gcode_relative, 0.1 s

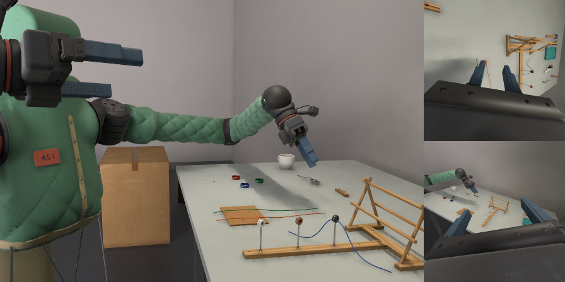R 628 -262 1160, 43 90 -7, 85 -37 37, 110. L 731 364 935, 60 -19 -77, 33 -82 46, 38. Camera 1007 -643 1155, -50 85 -16, 86 51 0

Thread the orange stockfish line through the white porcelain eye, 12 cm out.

T1 G91 G1 X0.1 Y0.2 Z0.0
T2 G91 G1 X-1.7 Y-2.8 Z-5.8 A1.3 B3.2 C2.3 S33.3
